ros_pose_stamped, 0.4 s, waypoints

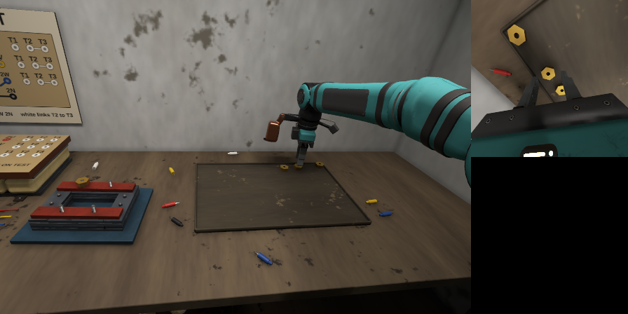R 837 233 52, 0 0 -100, -100 3 0, 44. Camera 53 405 465, 87 6 -48, 11 -99 7
pose: {position: {x: 0.8372, y: 0.2333, z: 0.0520}, orientation: {x: -0.695, y: 0.719, z: -0.003, w: 0.001}}
gripper: {position: 0.0438}

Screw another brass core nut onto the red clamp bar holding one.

pose: {position: {x: 0.8402, y: 0.2327, z: 0.0264}, orientation: {x: -0.695, y: 0.719, z: -0.003, w: 0.001}}
